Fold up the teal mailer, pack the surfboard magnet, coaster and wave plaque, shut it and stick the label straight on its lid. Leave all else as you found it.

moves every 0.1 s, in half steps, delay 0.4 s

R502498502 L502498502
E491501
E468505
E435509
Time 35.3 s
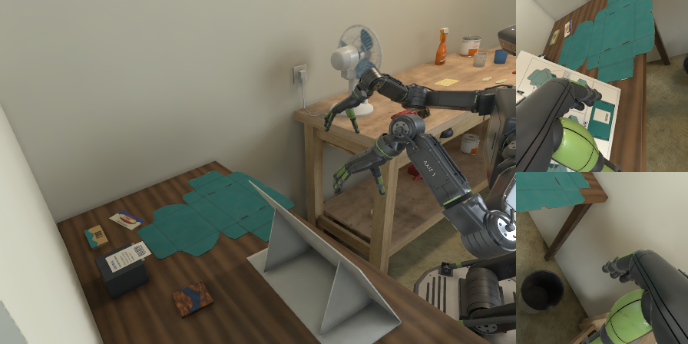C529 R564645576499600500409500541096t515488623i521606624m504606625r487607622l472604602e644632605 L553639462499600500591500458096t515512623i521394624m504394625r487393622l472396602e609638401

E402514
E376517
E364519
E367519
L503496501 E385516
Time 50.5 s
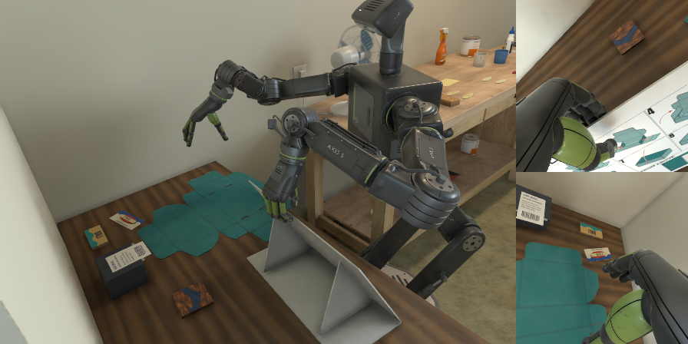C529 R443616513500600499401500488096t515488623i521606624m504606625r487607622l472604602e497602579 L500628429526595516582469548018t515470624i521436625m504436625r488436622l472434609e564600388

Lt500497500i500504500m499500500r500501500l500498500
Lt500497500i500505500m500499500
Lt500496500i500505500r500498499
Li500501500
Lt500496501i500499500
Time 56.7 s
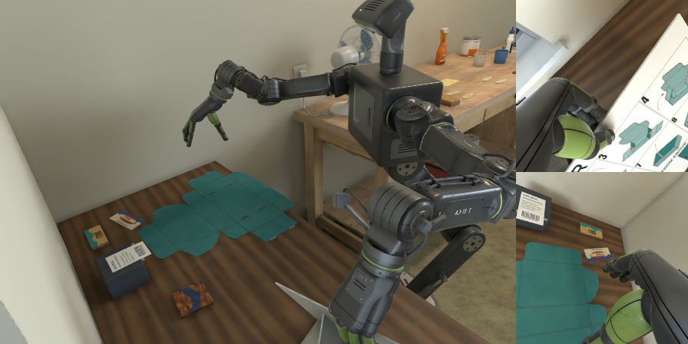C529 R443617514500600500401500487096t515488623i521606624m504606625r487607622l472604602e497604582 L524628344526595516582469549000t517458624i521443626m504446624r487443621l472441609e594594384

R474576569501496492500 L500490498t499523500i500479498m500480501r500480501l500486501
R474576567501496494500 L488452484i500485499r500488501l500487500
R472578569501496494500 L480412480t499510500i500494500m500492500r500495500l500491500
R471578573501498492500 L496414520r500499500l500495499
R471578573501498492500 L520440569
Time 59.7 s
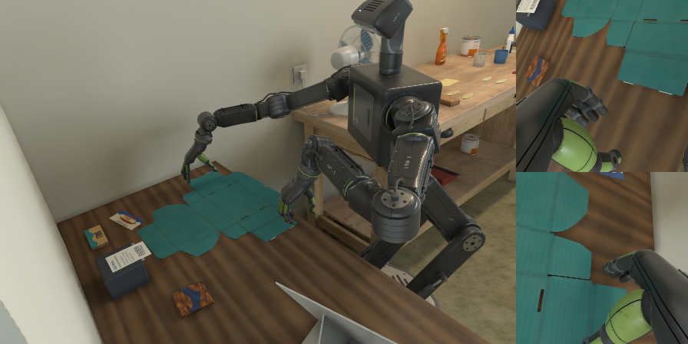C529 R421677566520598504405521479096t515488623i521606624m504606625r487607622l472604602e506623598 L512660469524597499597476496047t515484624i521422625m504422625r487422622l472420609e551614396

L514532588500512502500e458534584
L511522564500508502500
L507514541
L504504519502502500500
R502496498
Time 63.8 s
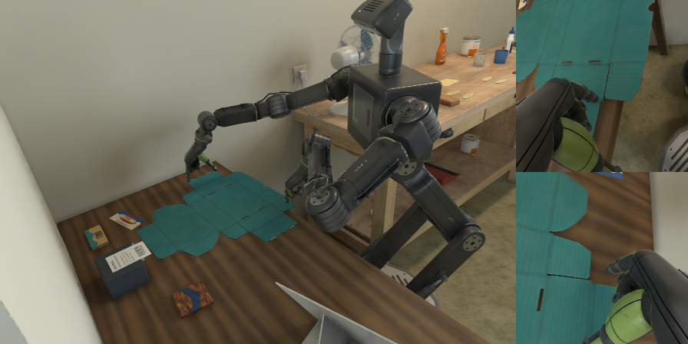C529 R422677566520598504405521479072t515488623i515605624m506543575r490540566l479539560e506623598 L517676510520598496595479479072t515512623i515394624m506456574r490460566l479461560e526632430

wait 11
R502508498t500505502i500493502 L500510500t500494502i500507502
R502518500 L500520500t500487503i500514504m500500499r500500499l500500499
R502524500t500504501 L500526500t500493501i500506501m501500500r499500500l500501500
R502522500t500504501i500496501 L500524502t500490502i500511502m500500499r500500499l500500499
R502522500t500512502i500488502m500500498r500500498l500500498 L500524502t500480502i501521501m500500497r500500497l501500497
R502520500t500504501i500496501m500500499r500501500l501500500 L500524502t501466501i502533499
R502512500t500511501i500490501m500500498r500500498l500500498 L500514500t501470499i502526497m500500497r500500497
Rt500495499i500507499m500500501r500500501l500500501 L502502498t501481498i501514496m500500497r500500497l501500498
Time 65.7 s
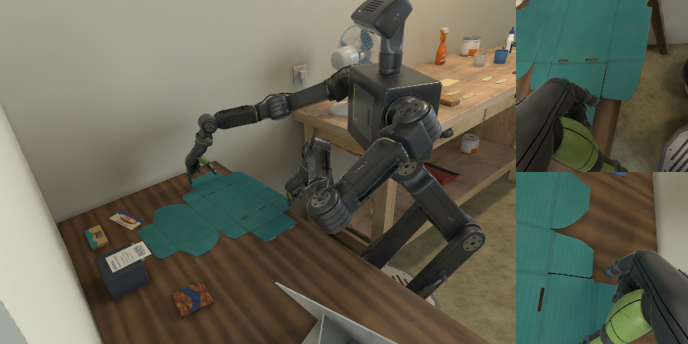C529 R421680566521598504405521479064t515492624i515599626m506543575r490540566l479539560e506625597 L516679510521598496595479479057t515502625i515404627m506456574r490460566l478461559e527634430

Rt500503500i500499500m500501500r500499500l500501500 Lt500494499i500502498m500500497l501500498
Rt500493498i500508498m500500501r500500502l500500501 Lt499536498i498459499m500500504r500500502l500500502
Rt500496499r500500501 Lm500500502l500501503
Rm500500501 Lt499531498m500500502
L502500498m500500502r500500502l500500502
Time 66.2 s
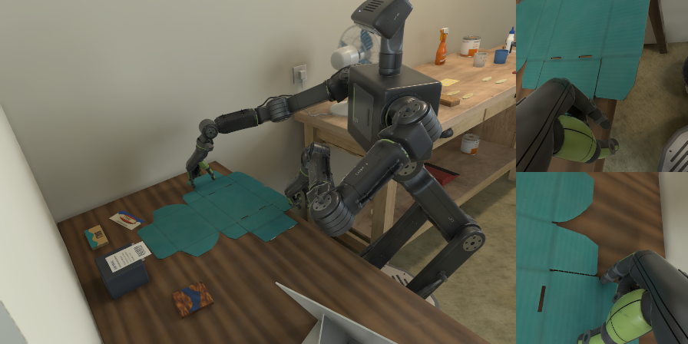C529 R421685567521598504405521479053t515500626i515593627m506543573r490540565l479539559e506626596 L516684510520598496595479479002t516467626i517443625m506456569r490460562l479461556e528636430

R502500498 L502502498m500500503
R502504498 L502506500
R502506498 L502506500r500499501l500500501
R502506500 L502506498
R504506500 L502508498
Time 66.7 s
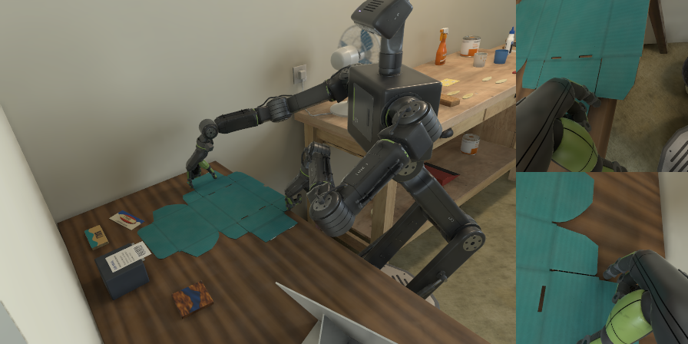C529 R421685567521598504405521479060t515496625i515598625m506544574r490540566l478539559e506626596 L516684510520598496595479479059t515504625i515403625m506456572r490460564l479461558e528636430

R504504498 L502506498
R502502498
L502504498
hold
L502504498498500498500i500499501
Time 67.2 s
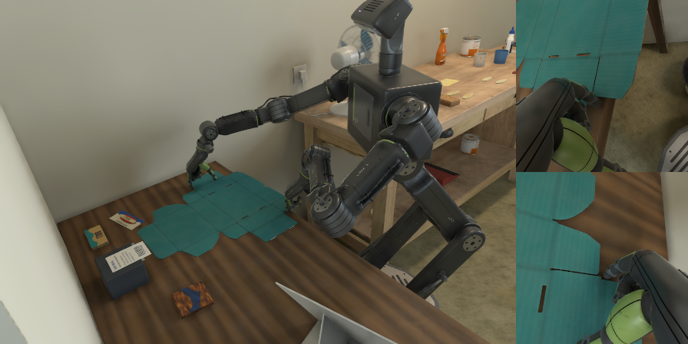C529 R421687567520598504405521479060t515496625i515598625m506544574r490540566l478539559e506627595 L516686511520598496596480479060t515505625i515403625m506456574r490460566l479461560e529637430

hold
R504502500 Li500498500
R504504500
R504506500i501501500
L500506498i500496498
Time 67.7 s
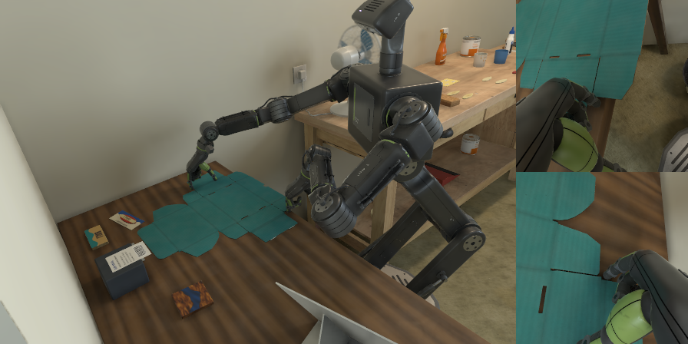C529 R421687567520598504404520479060t515496625i515597625m506544574r490540566l478539559e506627595 L516686511519598496596480478060t515505625i515403626m506456574r490460566l479461560e529637430

R504508500i501502500 Li500496498
Li501495497
Li501494496
Li501494496
L502506498i501494497
Ri501503499
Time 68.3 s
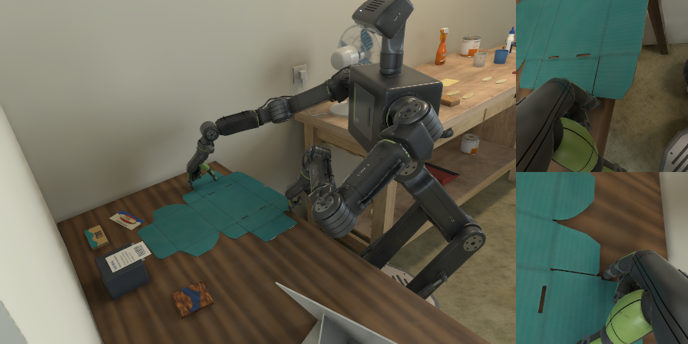C529 R421687567519598504404520479060t515496625i515597626m506544574r490540566l478539559e506627595 L516686511519598496596480478059t515505625i515405627m506456574r490460566l479461560e529637430

Li500495500
Ri501504499
hold
R504508498i500504499 L500506498i501496500
R511508493500502496500 L497506488i501496500
R524508485502504496500 L497506473498504498500
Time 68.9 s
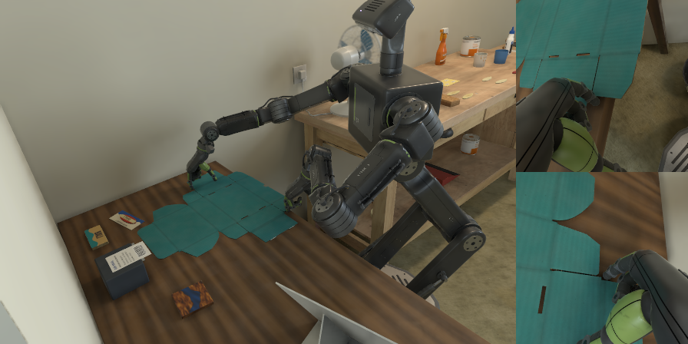C529 R421687567519598504404519479060t515496625i515597626m506544574r490540566l478539559e506627595 L516686511519598496596480478061t515505625i515401623m506456574r490460566l479461560e529637430

R533508476502508496500 L498506451498508498500
R540506470500510496500i503499501 L504504434498510496500i498499500
R544506471500514496500i503496502 L507504422498514496500
R548506471500516496500i503493503 L505504418498516498500i497504502
R549506473500518496500i503491503 L501504418498516498500i497506502
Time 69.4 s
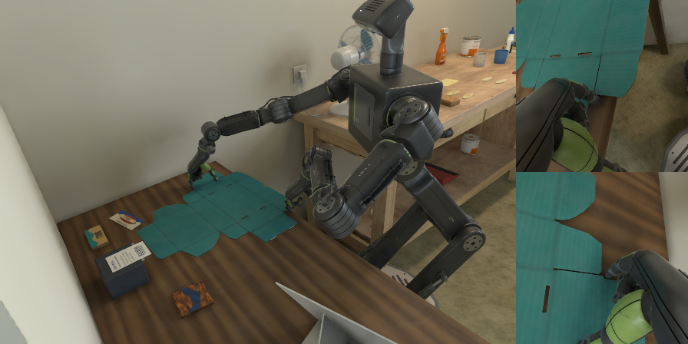C529 R423687566519598504404519481062t515496625i513602624m506544574r490540566l478539559e507629597 L516686509519598496595481477062t515505625i517399625m506456574r490460566l479461560e530637427

R551506476500518496500i503490503 L498504417498518496500i498507502
R551508478501520494500i502489503 L494504415498520496500i498508502
R553510478501522494500i501490502 L492506414498522498500i499508502
R557510476501524494500i501489502 L490506414498522498500i499508501
R561510475501524494500i500489502 L486506412496522498500
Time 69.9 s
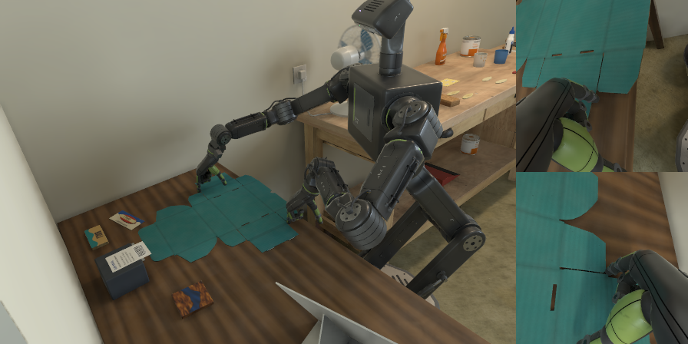C529 R433687559519598501402519494063t515496625i515604624m506544574r490540566l478539559e512633603 L516687490518598493591481464064t515505625i515396624m506456574r490460566l479461560e542629408

R561510475501524494500 L482506413496522496500i499507500
R561510477501524494500 L480506413496524496500
R553510480501522494500i500491501 L485506424498520498500
R540510486501516494500 L491506443498514498500
R527510493501508494500 L496506465496508498500i499502501
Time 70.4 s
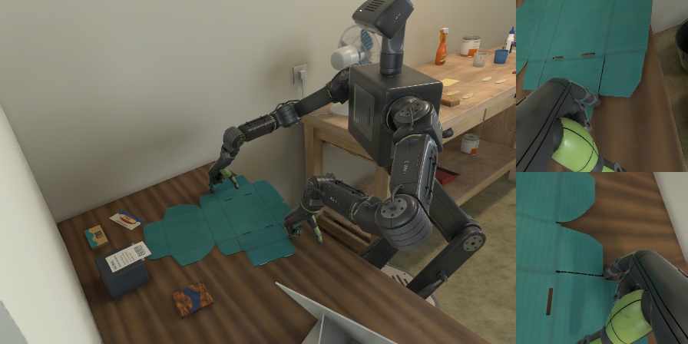C529 R446687552518598496403518515061t515496625i516599625m506544574r490540566l478539559e516637605 L513686468516598489582481445061t515505625i515402625m506456574r490460566l479461560e558617393

hold
Ri500494501 L501506494i499502501
Li499501500
Ri500495502 L502506496i499500500
R502508504 L509504493
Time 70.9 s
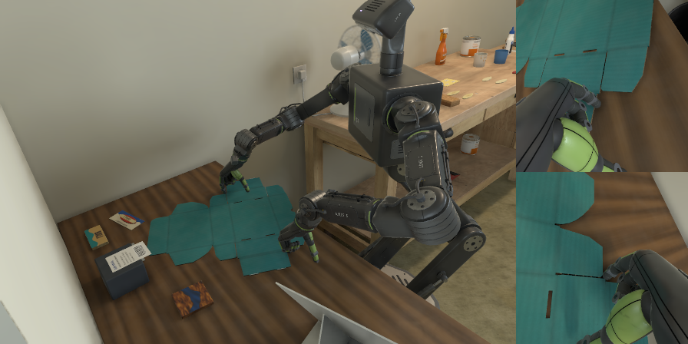C529 R456687548517598494407518531060t515495625i515596625m506544574r490540566l478539559e518641605 L509686452514598487571481432060t515505625i515404625m506456574r490460566l479461560e567610388

R495504509i500496501 L516500488i499499500
R495484511 L513478489
R499454508i500501500 L507448495498500498500
R500450502i500504499 L502448502i501500500
R502474502i500505499 L504474502i501499500
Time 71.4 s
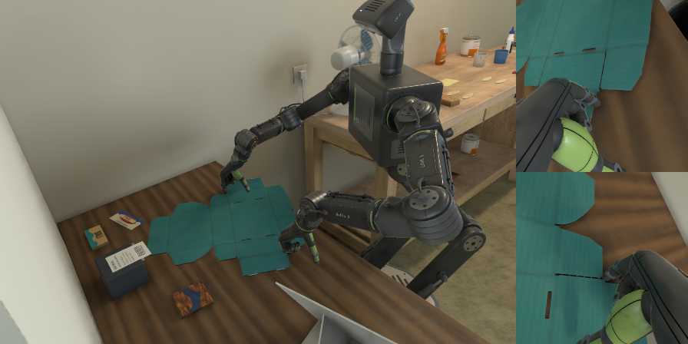C529 R455687548517598494407519530058t515495625i516593627m506544574r490540566l478539559e518640605 L510686451514598486571481433061t515505625i514402625m506456574r490460566l479461560e569610388

hold
Ri500503499
hold
hold
R502498502
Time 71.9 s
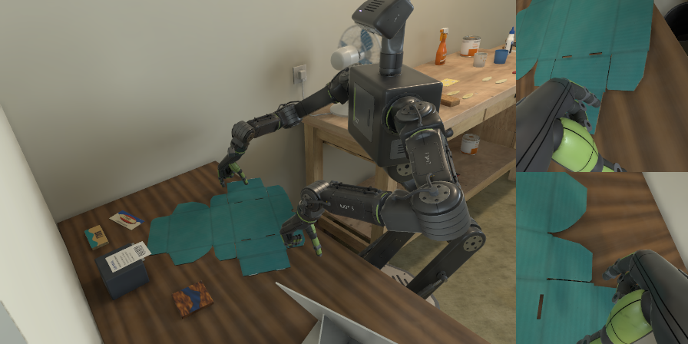C529 R455680549519598494407520531060t515495625i515597626m506544574r490540566l478539559e516638605 L511679450515598486571479433061t515505625i515402626m506456574r490460566l479461560e571607387

L502498504
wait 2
R546502485501490512500t500502500i500497500 L470490537504510502500
R592504466503476527500t500509499i500488495 L437482571506520505500
R613506461504470533500t500511494i500487492e546524540 L426478586507524505500e401514541
R613504459502470532500t500511491i501485483e541520531 L428476586507522505500e406508546
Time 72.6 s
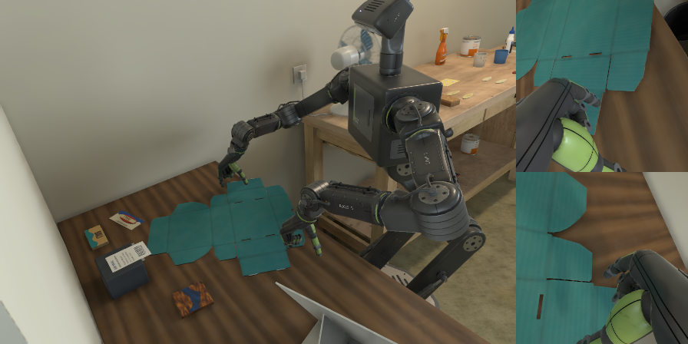C529 R455680549519598494407520531061t515495625i515598625m506544574r490540566l478539559e516638605 L511679450515598486571479433061t515505625i515402626m506456574r490460566l479461560e571607387

R611504459502472532500t501512483i501490486 L428476584507522507500e414510550
R612506459502472532500t501510487i500497493 L428478584509524507500e417510557
R610508458502470532500t500505492i500498498 L428480582509524505500
R603512462502472534500t499499500 L428480580507522507500
R578522473500480536500t499504500i501492497m500500498r500500499l501500499 L428486582507522507500
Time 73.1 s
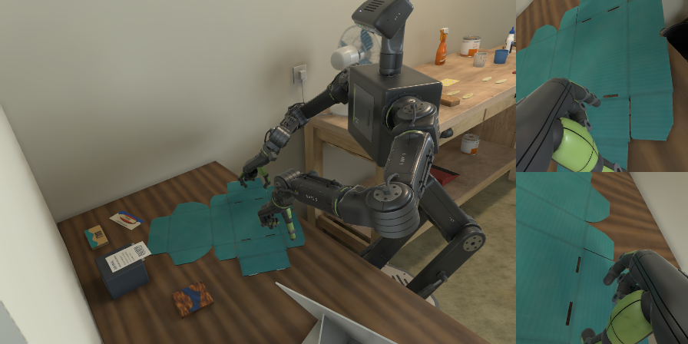C529 R478681540495600498401495509038t516509618i516579612m506544574r490540566l478539559e525643613 L494674469509599489558485420061t515505625i515402626m506456574r490460566l479461560e551610395

R546532485498490536500t500502499i500499500m500499500r500501500l501500500e538524500 L433502577507520505500
R519530494499496530500m500500501r500500501 L456534551506514505500
R506520499498498520500m500500501r500500501l500500501 L481562522
R502510500499500510500 L498560504502502502500
L502540498
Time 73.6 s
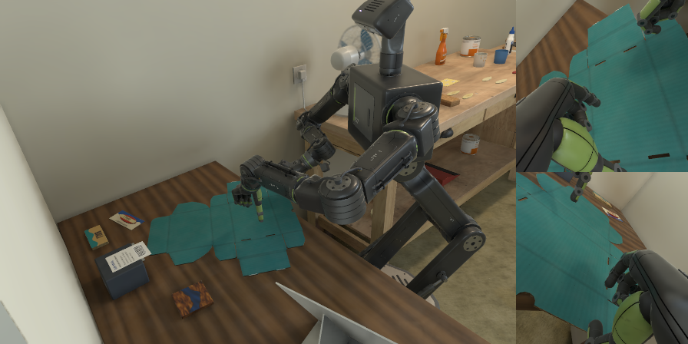C529 R502685531464593495408463488026t516517608i517573607m506544573r490540566l479539559e537652614 L474670491503600495540494408061t515505625i515402626m506456574r490460566l479461560e530613412

R502498498 L502518498
hold
hold
hold
hold
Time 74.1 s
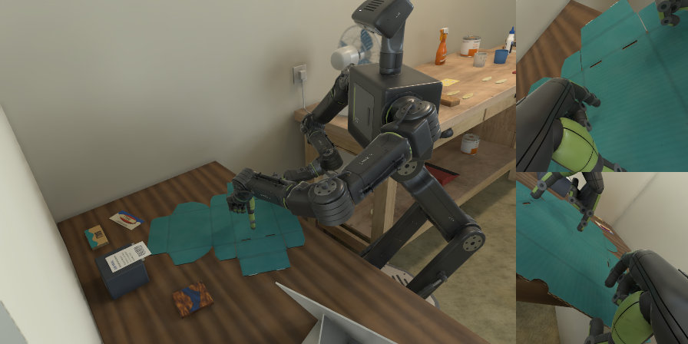C529 R503689531452588493413452487027t516518607i516575608m506544574r490540566l479539560e541654614 L469682496501600497535497406061t515505625i515402626m506456574r490460566l479461560e526621421

hold
L502498498
hold
L502498498
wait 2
L502500500
L502514500
L502528498
L502530498
L502524500
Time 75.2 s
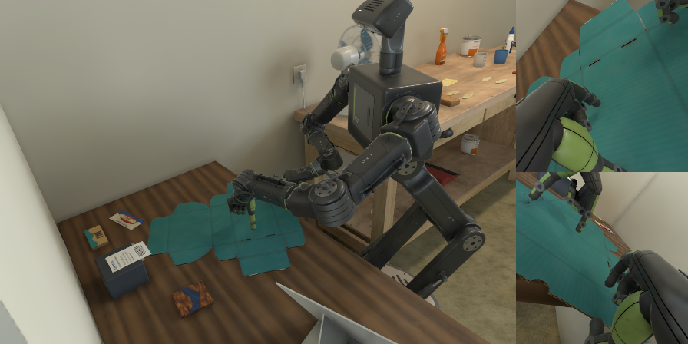C529 R503689531452588493413452487027t516518607i516575608m506544574r490540566l479539560e541655614 L469683496501600497535497407061t515505625i515402626m506456574r490460566l479461560e526621421

L502518500
L504522498
L504528498
L502530498i500498499
L502532498
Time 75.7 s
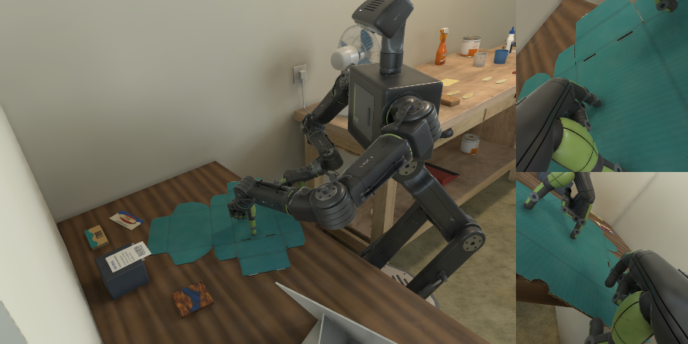C529 R504689531452588493413452487027t516518607i516575608m506544574r490540566l479539560e541654614 L469688496500600498535498406060t515505625i515403626m506456574r490460566l479461560e527625422

Lt500499500
hold
Lt500498500i500497499
Li500496499
L504534496t500497500
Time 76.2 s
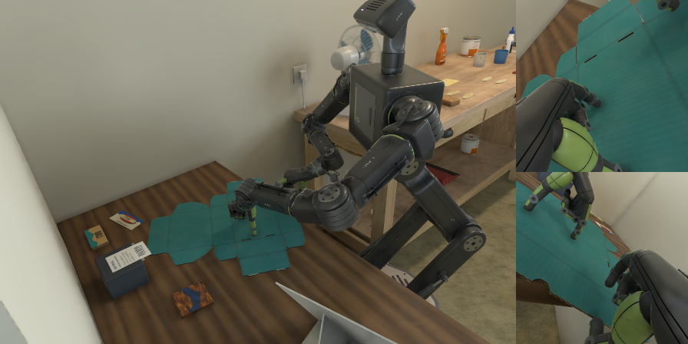C529 R504689531452588493413452487027t516518607i516575608m506544574r490540566l479539560e541654614 L469688496499600500535501406061t515506624i515404625m506456574r490460566l479461560e528625422

L506536497
L510538497t500496501
L516538500t500496501i500496500
L522540501
L524540501t502496501i501495500
L522540501i503496500
Lt506496502
Lt509496502i505500500
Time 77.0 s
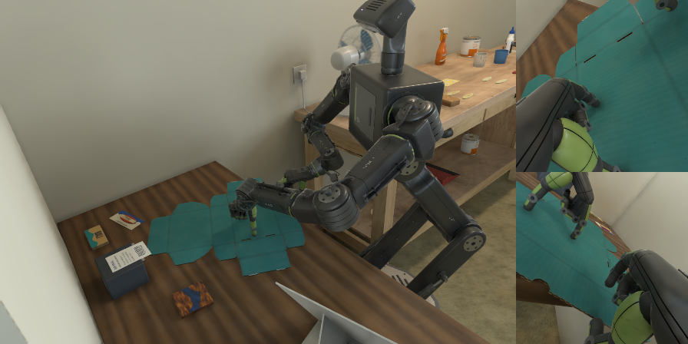C529 R504689531452588493413452487027t516518607i516575608m506544574r490540566l479539560e541654614 L469688496499600500536500407061t513505624i513402625m506456574r490460566l479461560e528625421

Lt507493502i503504502m500500499l500500499
R498502500 Lt506484502i503514503m500500497r500500497l500499498
R500520496500500502500 L516540498t506474502i503525504l501500497
R501536490500500504500 Lt507475502i504524504m500500497r500500497l501499497
R493530491 Lt507477502i504522504m500500497r500500497
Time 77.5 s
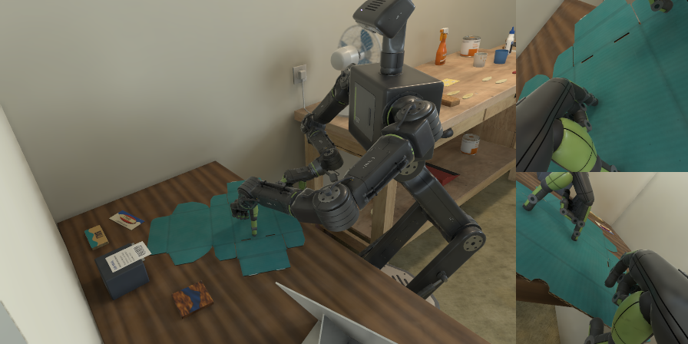C529 R504689531452588493413452487027t516518607i516575608m506544574r490540566l479539560e541654614 L470688497498600498536499407062t509505624i512398624m506456574r490460566l479461560e528625421

R481514494 Lt507480502i504519504m500500497l501500498
R470502497 Lt506483502i504516503m500500497r500500497l500500498
R466496496500500498500 Lt506485501i504514502m500500497r500500497l500500498
R476484497501500492500e478488499 Lt506481501i504519503m500500497l500500498
R488474499502500484500 Lt505477500i504523502m500500497r500499497l500499498
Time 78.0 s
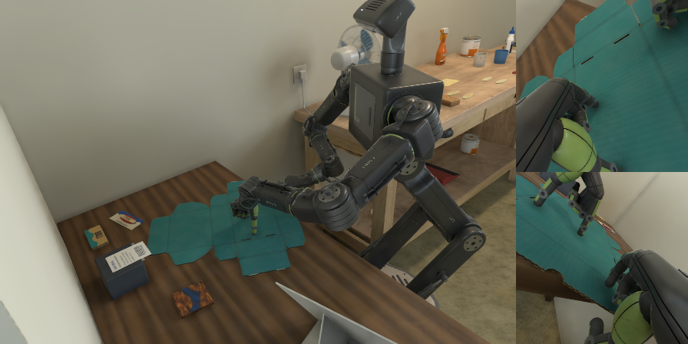C529 R502694529451587493414450488027t516518607i516575608m506544574r490540566l479539560e542656612 L471688497498600498536499407055t509500625i511403626m506456569r490460562l479460556e528625421

R490466499503500476500 Lt505481501i504520503m500500497l500499498
R486464496503500470500 Lt505483501i504517502
R486472496506500468500 Lt504486501i504515502m500499498r499499499l500499499
R486482496506500468500t499502498 Lt504488501i504513502l500499499
R474472495503500476500e463478490 Lt503491501i503511502r499499499
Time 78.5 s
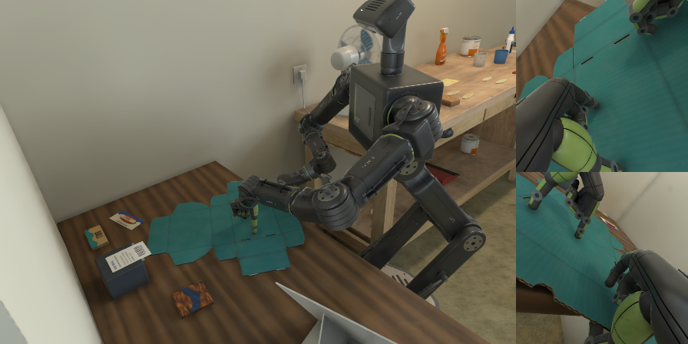C529 R498691529458591494410457487027t516517607i516575608m506544574r490540566l479539560e538654612 L471688498499600498536499407051t511497625i512405626m506456565r491459558l479460553e528625421

R460456493502500486500 Lt503495500i503507501r500499499
R443454491501500490500t499503498 Lt503497500i503506501
R431466488501500490500 L513544489t503492500i503510501
R427484490501500492500 Lt503495500i503508501
R428502492501502494500e476482485 L513544491t503499501i503505501
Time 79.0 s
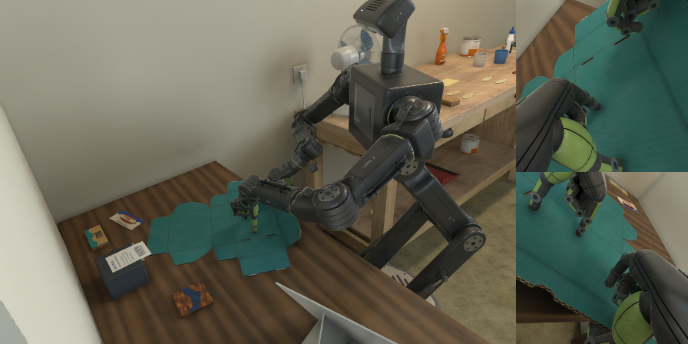C529 R493683528482598498403482485028t516517607i516575608m506544574r490540566l479539560e528648610 L471688498499600498536499407048t512494626i512407627m506455563r490458556l478458551e528625421

R436514493e482488486 Lt503502500i503503500
R444520494 Lt503504500i503501500m500500501r500500501l500500501
R456524495 Lt503505500i503499500m500501503r500500502l501501502
R468522496 Lt502506500m500501504r500501503l501501503
R482516498t500501499 Lt502507500i502498500m500501504r500501504l501501503
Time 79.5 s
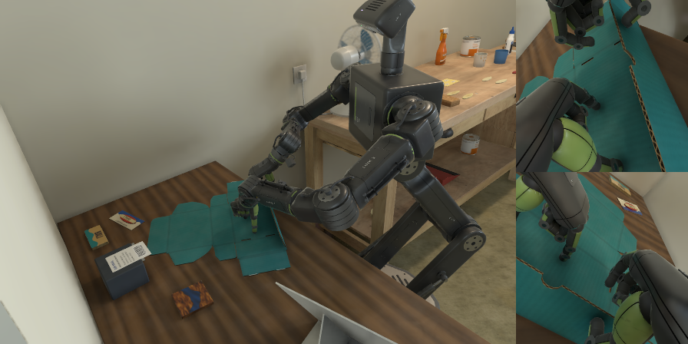C529 R477680525488599498402488486026t516518606i516575608m506544574r490540566l479539560e521644605 L471688498499600498536499407048t512494625i513407626m506455563r490457556l478458551e528625421

Lm500500504r500501504l500501503
Rt501502499 Lt503508499m500500504l500501503
Li503498500r500501502
Lt504508499m500500502r500501502
R494508501 Lt504508499i502498500m500500502l501500501
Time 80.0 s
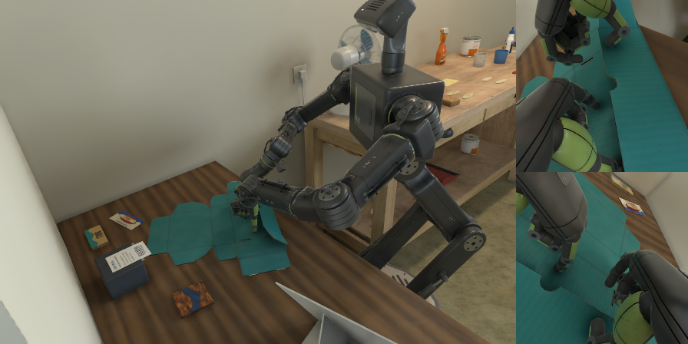C529 R472683524489599498402488485027t515518606i516575608m506544574r490540566l479539560e520644604 L471688498499600498536499407048t511495626i512406626m506456568r490459561l479460555e528625421

R530486505t502502499 Lr500500502
R561462511500498502500 Ll500500501
R549446516500488500500 Lm500500501
R510446519500476498500e495458544
R471472525500460498500t500499500 Lt503508500
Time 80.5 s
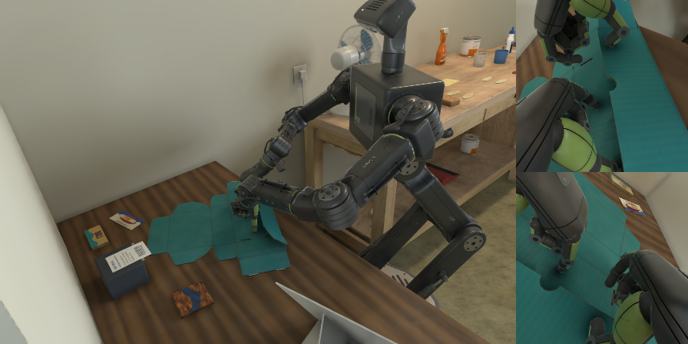C529 R473682525489599498402488486026t516519606i516575608m506544574r490540566l479539560e520644604 L471688498499600498536499407050t511495625i513404626m506456572r490460563l479460557e528625421

R448504528500448498500t499498501
R438518531500444498500
R436518531498444500500
R438518529498444500500 Ll501500501
R438518529498446500500
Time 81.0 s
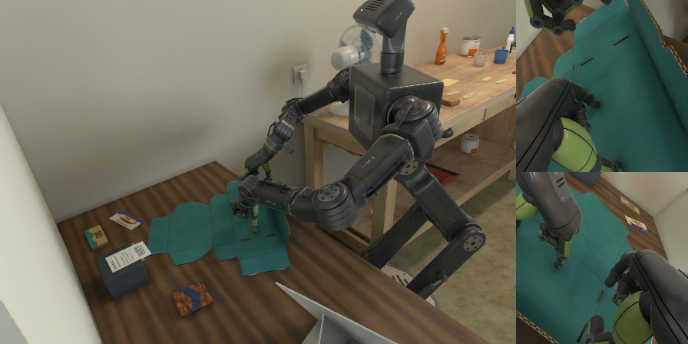C529 R476672530489599496408488463025t517519606i516575608m506544574r490540566l479539560e521637614 L471688498499600498535499406050t512496625i514404626m506456573r490460564l478460558e528625421

R440516529498450500500e480464500
R442516528498452500500e475474487
R445514524500452500500
R445514522500450500500
R447516522498450502500
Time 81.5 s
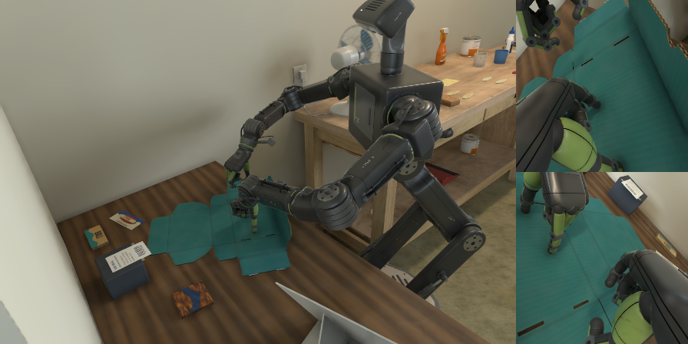C529 R459677539494599491441489420027t516518606i516575608m506544574r490540566l479539560e521624623 L471688498499600498535499406050t512496626i514405626m506456573r490460565l479460559e528625421

R451528521498456502500
R462536516500466500500
R481536506500482500500
R496530502
R500518500502500502500
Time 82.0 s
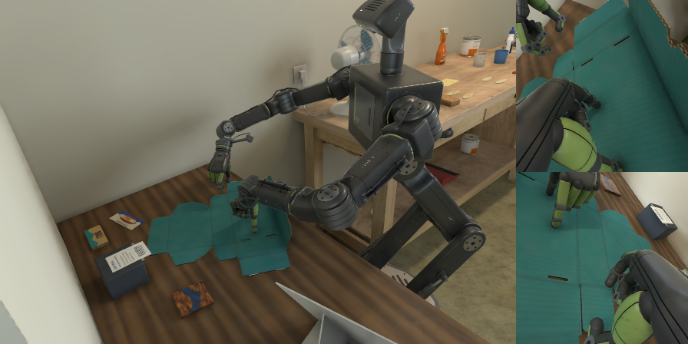C529 R446681545498599488477488403027t516518606i516575608m506544574r490540566l479539560e514625613 L471688498499600498535499406050t512496626i514405626m506456573r490460565l479460559e528625421

hold
hold
R500500500
hold
hold
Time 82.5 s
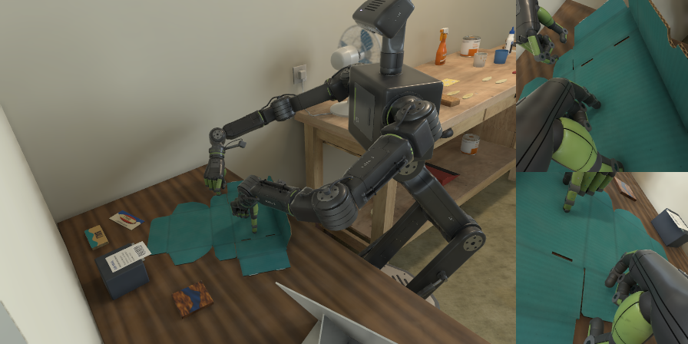C529 R442689546499599487489487401027t516518606i516575608m506544574r490540566l479539560e510628603 L471688498499600498535499406050t512496626i514405626m506456573r490460565l479460559e528625421

R498500498
R496500496
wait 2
R500500500
hold
R500504500
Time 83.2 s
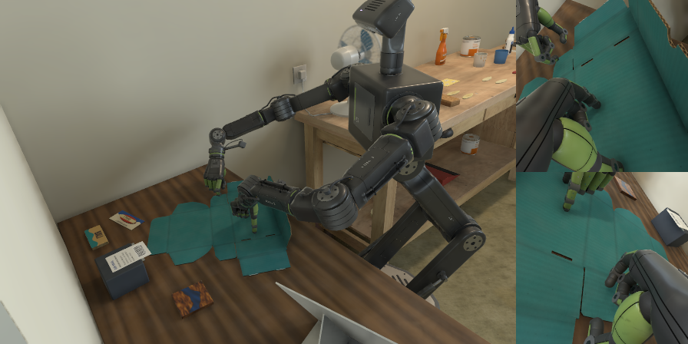C529 R442689546499599488488488401027t516518606i516575608m506544574r490540566l479539560e509628602 L471688498499600498535499406050t512496626i514405626m506456573r490460565l479460559e528625421

R500508498
R498510498
R498510498
R500510500
R500510498
R498510498
R498510498
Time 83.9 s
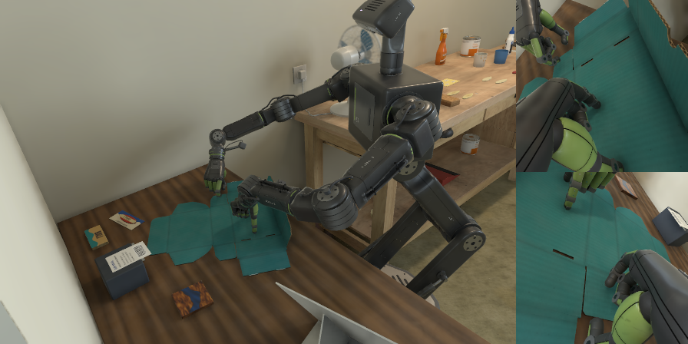C529 R442690546499599488488488401027t516518606i516575608m506544574r490540566l479539560e510629602 L471688498499600498535499406050t512496626i514405626m506456573r490460565l479460559e528625421

R498510500
R500510500
R500500498
hold
hold
